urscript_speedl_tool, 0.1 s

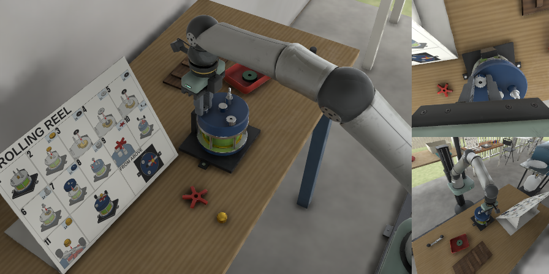R -1 916 948, 0 100 0, 62 0 78, 23. Camera 1056, 0 74 68, 100 -1 0

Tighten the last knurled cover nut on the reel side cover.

speedl(in_tool([0.000, 0.000, 0.000, 0.00, 0.00, 0.00]), a=5)
rq_move(255)
